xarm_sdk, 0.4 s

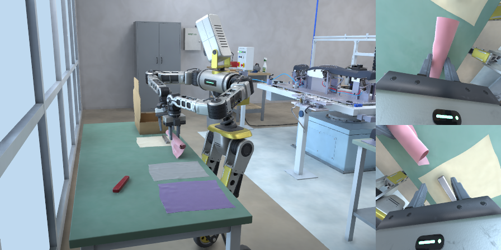R 339 -89 95, 0 19 -98, 82 -57 -11, 60. L 369 54 84, -4 -7 -100, -99 13 4, 29. Base. Camera 1180 1539 580, -50 -83 -25, -86 51 2
right.set_servo_cartesian([339.3, -89.4, 95.4, -173.7, -9.3, 54.2])
right.set_gripper_position(461)
left.set_servo_cartesian([369.5, 53.7, 84.2, 178.0, -4.3, -97.3])
left.set_gripper_position(228)
base.move(0.0, 0.0, 0.0)

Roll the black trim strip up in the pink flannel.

right.set_servo_cartesian([334.2, -92.4, 111.0, -167.1, -16.4, 44.2])
left.set_servo_cartesian([370.7, 55.3, 108.6, 173.4, -11.0, -84.5])
left.set_gripper_position(175)
